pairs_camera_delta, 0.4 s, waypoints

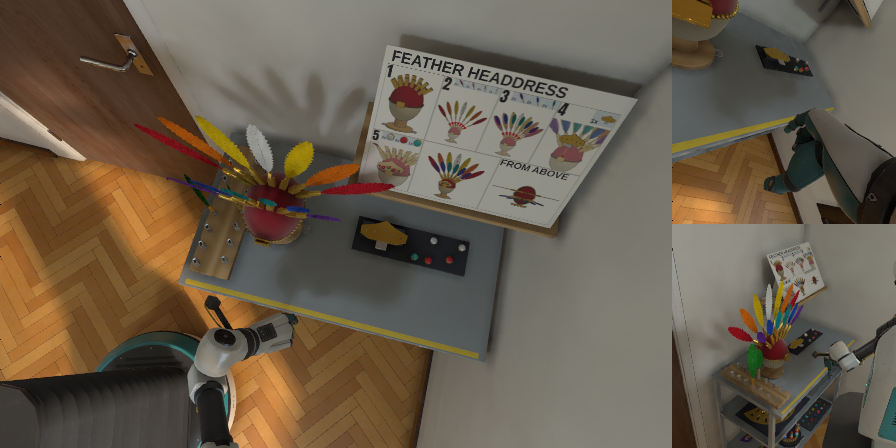R -141 258 1036, 1 35 94, 89 -42 15, 54, tips 15 -1 124, 15 93 125, 7 43 74, -10 40 66, -21 39 60. Base. Camera 1171, 1 -28 -96

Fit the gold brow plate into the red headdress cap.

position x=+0 y=+0 z=+0 thumb thumb_x=+0 thumb_y=+0 thumb_z=+0 index index_x=+0 index_y=+0 index_z=+0 middle middle_x=+0 middle_y=+0 middle_z=-1 ring ring_x=+0 ring_y=+0 ring_z=-1 little little_x=+0 little_y=+1 little_z=-1 | base forward=-45 left=-63 turn_left=+6.9
